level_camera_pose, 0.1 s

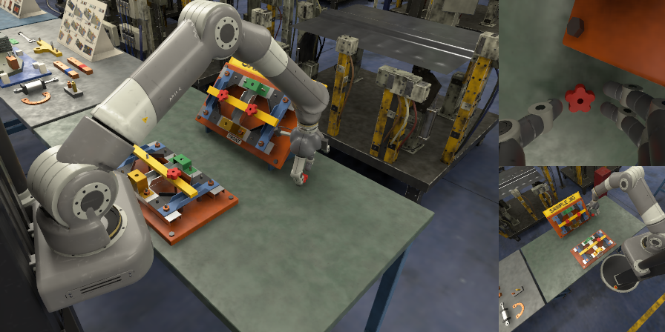R 183 771 996, 5 99 9, 46 -10 88, 50, tips 0 -38 176, 30 36 178, 0 35 178, -30 124 157. Base. Camera 812, 1 60 80, 100 -1 0
R546693499505599509546490588050t500500500i500500500m500500500r500500500 B500500500

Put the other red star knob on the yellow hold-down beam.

R546695499505599509546490588050r500499501
